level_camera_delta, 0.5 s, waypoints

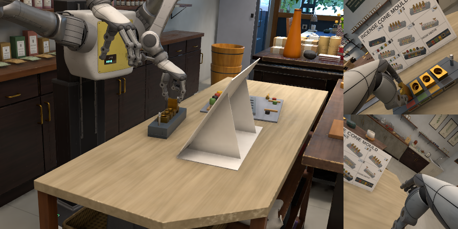R -134 193 1083, 0 100 0, 82 0 -58, 104, tips 9 -10 133, 25 112 135, 6 113 135, -11 113 131. L 24 402 1438, 0 100 0, -96 0 29, 18, tips 15 -26 134, 16 -73 135, 7 -48 68, -11 -47 60. Base. Camera 1337, 1 31 95, 100 -4 0

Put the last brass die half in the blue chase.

R500500500t500500500i500500500m500500500r500500500 L502503501498500500485t500482496i502516495m500500500r500501500 B500500500
